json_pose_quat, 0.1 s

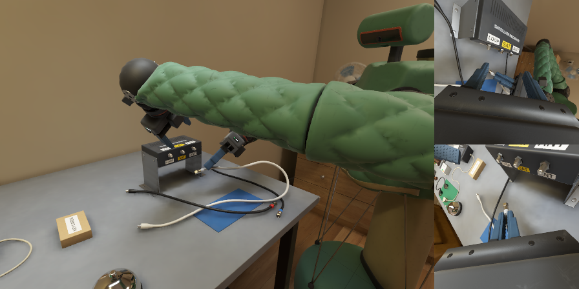R 682 333 97, 66 37 -66, 18 -92 -34, 6. L 763 368 204, -12 -71 -70, -45 -59 67, 72. Camera 581 975 383, 11 -94 -32, -99 -12 2
{"right": {"position": [0.682, 0.333, 0.097], "rotation": [0.195, -0.910, -0.019, -0.364], "gripper": 0.006}, "left": {"position": [0.763, 0.368, 0.204], "rotation": [0.386, 0.890, -0.238, 0.038], "gripper": 0.072}}

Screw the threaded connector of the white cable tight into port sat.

{"right": {"position": [0.681, 0.337, 0.104], "rotation": [0.197, -0.908, 0.063, -0.363], "gripper": 0.000}, "left": {"position": [0.763, 0.363, 0.195], "rotation": [0.387, 0.890, -0.237, 0.038], "gripper": 0.069}}
